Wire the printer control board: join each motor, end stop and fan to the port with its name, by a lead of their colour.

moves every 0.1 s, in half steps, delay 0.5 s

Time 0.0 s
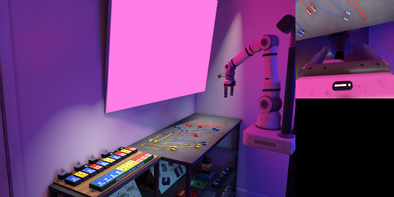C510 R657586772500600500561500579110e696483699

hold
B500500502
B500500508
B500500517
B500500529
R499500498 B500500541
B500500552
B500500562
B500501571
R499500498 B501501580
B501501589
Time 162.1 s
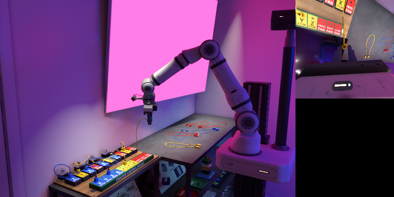C510 R501600627504596529518471594018e576496593

R454524427501528527500
R450532437501528527500
R446542448502528524500
R440556466503528526500
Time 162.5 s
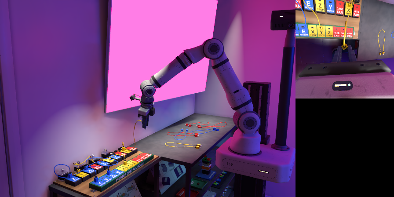C510 R494600606493594533542473586018e577494584

R434568481503528526500
R431578491503528526500
R435584498504526525500
R450592502503518520500
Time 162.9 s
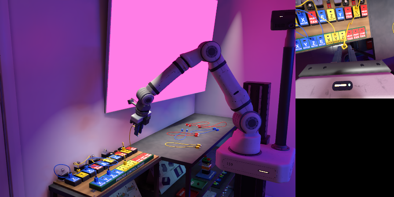C510 R484606591482591537564482575018e571498577

R468596502501512514500
R486584501
R496562501
R500530500
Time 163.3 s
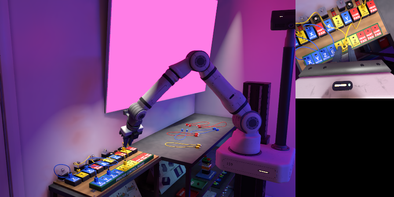C510 R470622587474586544580493559018e557509571

R501508502
R501500502
hold
hold
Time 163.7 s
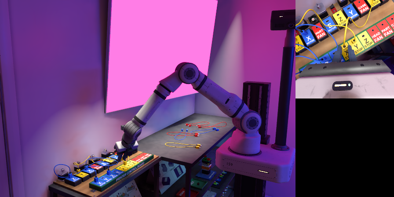C510 R464640587471583547585500553018e545522569

R494506502500502500500
R490512503
R491514502500502500500
R497512500
R500510500
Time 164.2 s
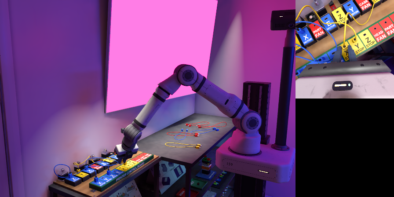C510 R464643587471583547585500553018e543525568

R500510500
R500510500
R502508499
R500504500
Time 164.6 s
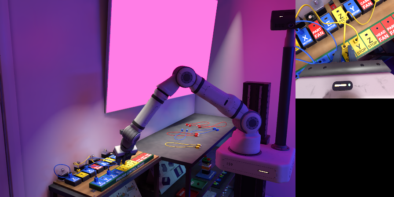C510 R462645588471583547585500552018e541527568

hold
hold
R500508500
R500514500
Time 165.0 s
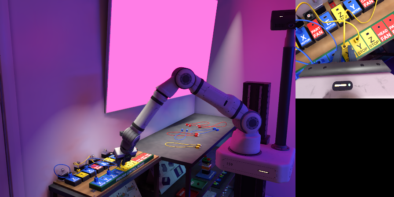C510 R462647588471583547585500552018e540529568

R500520500
R500526500
R500528500
R500524500
R500524500
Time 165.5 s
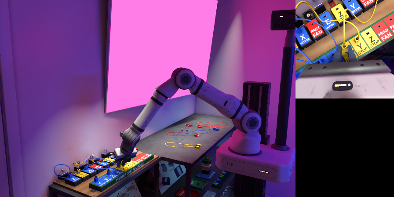C510 R462648588471583548585500552018e540529568

hold
hold
R500512500
R500500500
